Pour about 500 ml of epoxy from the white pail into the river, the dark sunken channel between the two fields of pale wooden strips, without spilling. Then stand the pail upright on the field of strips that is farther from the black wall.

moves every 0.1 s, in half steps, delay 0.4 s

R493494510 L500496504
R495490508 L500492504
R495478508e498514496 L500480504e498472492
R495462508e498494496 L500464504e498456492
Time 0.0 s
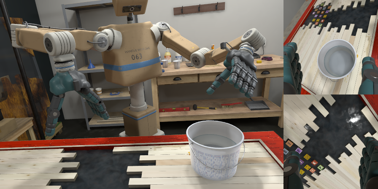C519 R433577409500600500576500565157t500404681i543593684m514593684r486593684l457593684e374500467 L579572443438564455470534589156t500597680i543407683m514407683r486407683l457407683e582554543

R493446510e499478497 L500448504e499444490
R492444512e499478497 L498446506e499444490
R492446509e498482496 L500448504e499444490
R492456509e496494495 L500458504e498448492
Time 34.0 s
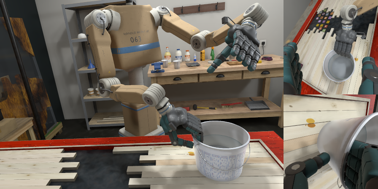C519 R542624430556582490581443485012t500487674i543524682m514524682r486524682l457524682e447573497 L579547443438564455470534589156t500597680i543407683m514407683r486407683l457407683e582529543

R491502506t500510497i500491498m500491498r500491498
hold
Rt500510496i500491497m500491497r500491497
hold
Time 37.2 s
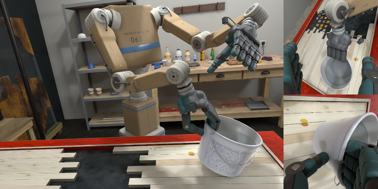C519 R554608428537593494591463484012t500482677i543519683m514519683r486519683l457519683e468564488 L579547442438564455470534589156t500597680i543407683m514407683r486407683l457407683e581530543

R501474503
R501472503
R501468503496500488500
R501466503497500491500
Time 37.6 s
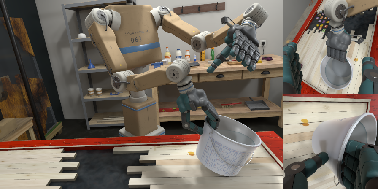C519 R553607428536593494592464484013t500481677i543519683m514519683r486519683l457519683e469564487 L579547443438564455470534589156t500597680i543407683m514407683r486407683l457407683e581530543

R502464504
R502464504
R501466503
hold
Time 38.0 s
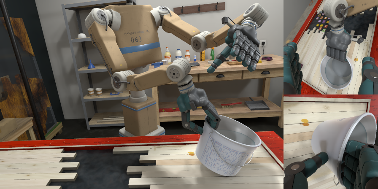C519 R553607428535593494592464484013t500480677i543519683m514519683r486519683l457519683e469563487 L579547442438564455470534589156t500597680i543407683m514407683r486407683l457407683e581530543

R498462503496500481500
R500462504495500478500
R501466503494498477500
hold
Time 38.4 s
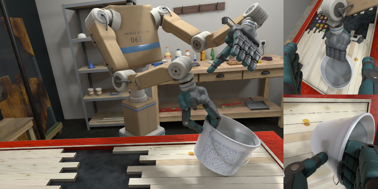C519 R553605428533594495593466484015t500479677i543520683m514520683r486520683l457520683e470562486 L579547443438564455470534589156t500597680i543407683m514407683r486407683l457407683e581530543

hold
R501474503495500485500
hold
R502472504496500481500
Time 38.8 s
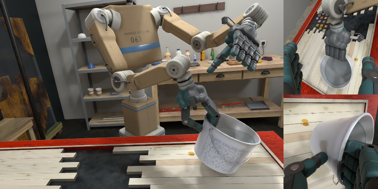C519 R553603428536593494592463484015t500479677i543520683m514520683r486520683l457520683e469563487 L579547443438564455470534589156t500597680i543407683m514407683r486407683l457407683e581530543

R502472504
hold
R501474503495500482500
hold
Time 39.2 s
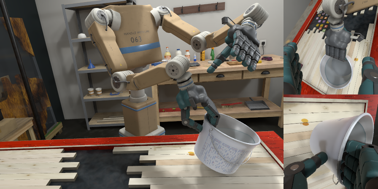C519 R553604428536593494592463484016t500479678i543520683m514520683r486520683l457520683e468563487 L579547442438564455470534589156t500597680i543407683m514407683r486407683l457407683e581530543

hold
hold
R501472503
hold
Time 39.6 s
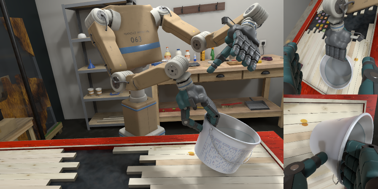C519 R553604428538592494591462484016t500479678i543520683m514520683r486520683l457520683e468564487 L579547443438564455470534589156t500597680i543407683m514407683r486407683l457407683e581530543

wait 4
R492472497
R483472494
R472472489
R465472487
R460472484
R455472481
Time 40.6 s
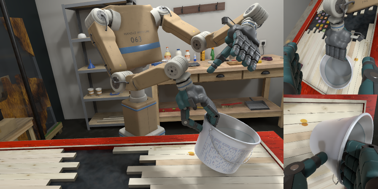C519 R553603428538592494591461484016t500478678i543520683m514520683r486520683l457520683e467564487 L579547443438564455470534589156t500597680i543407683m514407683r486407683l457407683e581530543

R446472480
R439472477
R431472474
R422472473
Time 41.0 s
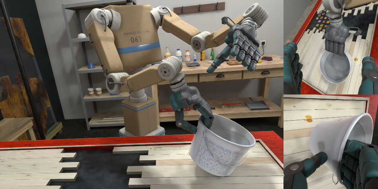C519 R546603425538592494591461484016t500478678i543520683m514520683r486520683l457520683e461564484 L579547443438564455470534589156t500597680i543407683m514407683r486407683l457407683e581530543

R416472472
R410472473
R408474473
R405474474
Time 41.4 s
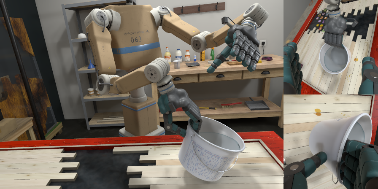C519 R533603419539592494591461484017t500477678i543520683m514520683r486520683l457520683e449564480 L579547442438564455470534589156t500597680i543407683m514407683r486407683l457407683e581530543

R404476476
R404476478
R405476481496500483500
R402478482
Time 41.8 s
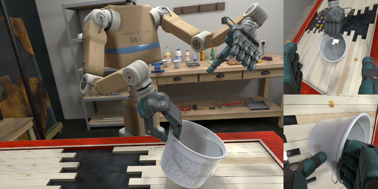C519 R513602412539592494591461484018t500476678i543520683m514520683r486520683l457520683e431561475 L579547442438564455470534589156t500597680i543407683m514407683r486407683l457407683e582530543

R398498484i500494498m500494498r500494498l500494498
R397504483
R398528484503502514500t500508498i500497500m500497500r500497500l500497500
R402522486t500485508i500507503m500507503r500507503l500507503
